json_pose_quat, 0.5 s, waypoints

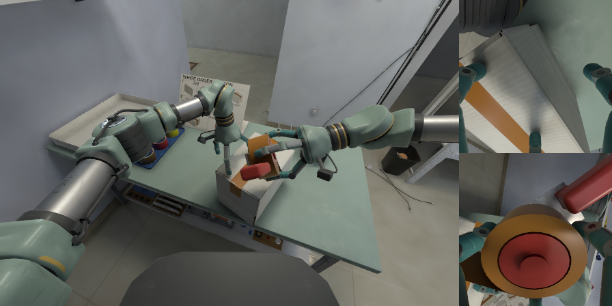R 423 -92 372, 3 92 -40, 46 34 82, 99, tips 0 -59 146, 51 27 147, -48 28 147. L 567 -12 209, -12 -16 -98, 61 77 -20, 130, tips 0 73 147, 64 -37 146, -63 -37 146. Base. Head 0 46. Camera 106 -2 710, 69 0 -72, 0 -100 0
{"right": {"position": [0.423, -0.092, 0.372], "rotation": [0.119, -0.204, -0.810, -0.536], "gripper": 0.099, "thumb": [0.000, -0.059, 0.146], "index": [0.051, 0.027, 0.147], "middle": [-0.048, 0.028, 0.147]}, "left": {"position": [0.567, -0.012, 0.209], "rotation": [0.031, -0.327, -0.940, 0.094], "gripper": 0.130, "thumb": [0.000, 0.073, 0.147], "index": [0.064, -0.037, 0.146], "middle": [-0.063, -0.037, 0.146]}, "base": [0.000, 0.000, 0.000], "head": [-0.001, 0.800]}

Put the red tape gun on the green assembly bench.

{"right": {"position": [0.440, -0.215, 0.280], "rotation": [0.092, 0.023, -0.926, -0.365], "gripper": 0.084, "thumb": [0.000, -0.021, 0.139], "index": [0.005, -0.001, 0.132], "middle": [-0.005, 0.001, 0.133]}, "left": {"position": [0.566, -0.010, 0.199], "rotation": [0.027, -0.333, -0.939, 0.082], "gripper": 0.115, "index": [0.059, -0.027, 0.149], "middle": [-0.058, -0.035, 0.148]}, "head": [0.002, 0.800]}
